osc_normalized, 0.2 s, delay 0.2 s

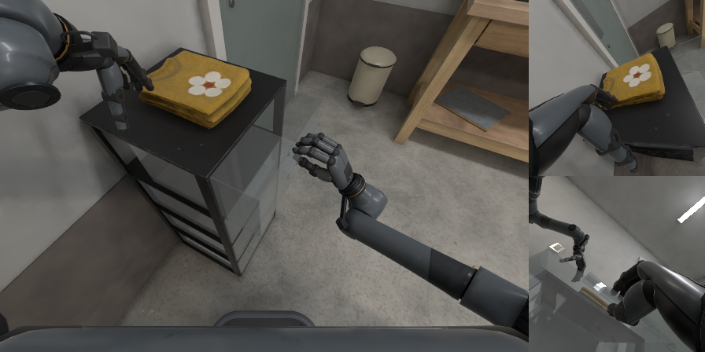R 492 -81 850, 48 88 -2, -1 2 100, 15, tips 17 32 123, 25 63 124, 6 63 124, -14 63 121. L 480 239 1003, -1 -1 -100, -100 -1 1, 96, tips 17 13 122, 29 -106 123, 6 -107 125, -18 -107 121. Base. Head 0 55. Camera 122 1 1285, 57 0 -82, 0 -100 0

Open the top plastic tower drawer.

[-0.015, -0.023, -0.005, 0.000, 0.000, 0.000, 1.00, 0.000, 0.000, 0.000, 0.000, 0.000, 0.000, 0.000, 0.000, 0.000, 0.000, 0.000, 0.000, 0.000, 0.000, 0.000, 0.000, 0.000, 0.000, -1.00, 0.000, 0.000, 0.000, 0.000, 0.000, 0.000, 0.000, 0.000, 0.000, 0.000, 0.000, 0.000, 0.000, 0.000, 0.000, 0.000, 0.000]
